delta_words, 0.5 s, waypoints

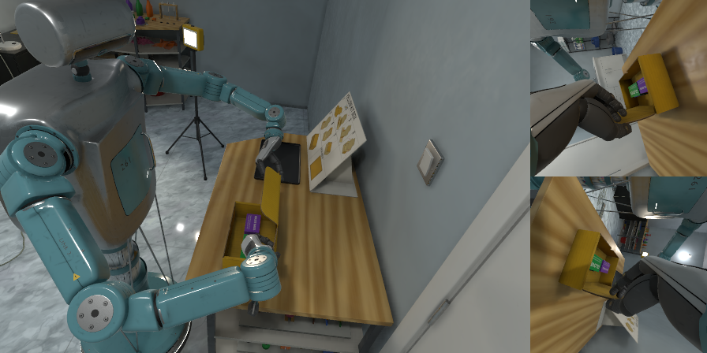R 77 657 525, 59 63 51, -67 2 74, 11, tips 15 31 125, 21 54 126, 4 59 125. L 98 656 818, 51 63 -59, 77 -1 64, 14, tips 15 -29 125, 21 -59 126, 4 -58 126. Base. Camera 818, 6 62 78, 100 -9 0

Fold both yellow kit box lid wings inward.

R left 16 up 1 away 15 tipnear 3 cw 18 tipleft 6 close 11t503532486i499480490m500489495 L left 18 down 1 near 12 tipaway 4 ccw 18 tipleft 5 close 14t501488496i499511497m500505498 B500500500
